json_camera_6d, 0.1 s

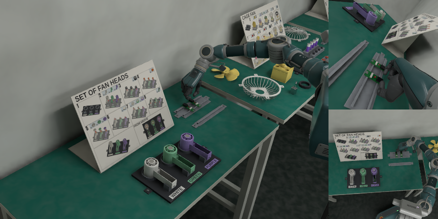R 127 -53 1846, -9 82 57, -67 37 -64, 9, tips 18 29 106, 18 65 107, 6 43 74, -10 40 66, -21 39 59. Base. Camera 1035, 7 -82 -57
{"arm": {"position": [0.127, -0.053, 1.846], "rotation": [0.735, 0.438, -0.518, -0.673, 0.372, -0.640], "gripper": 0.009, "thumb": [0.018, 0.029, 0.106], "index": [0.018, 0.065, 0.107], "middle": [0.006, 0.043, 0.074], "ring": [-0.010, 0.040, 0.066], "little": [-0.021, 0.039, 0.059]}, "base": [0.000, 0.000, 0.000]}

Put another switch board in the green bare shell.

{"arm": {"position": [0.127, -0.050, 1.848], "rotation": [0.735, 0.436, -0.519, -0.673, 0.379, -0.635], "gripper": 0.010, "thumb": [0.018, 0.029, 0.106], "index": [0.018, 0.065, 0.107], "middle": [0.006, 0.043, 0.074], "ring": [-0.010, 0.040, 0.066], "little": [-0.021, 0.039, 0.059]}, "base": [0.000, 0.000, 0.000]}
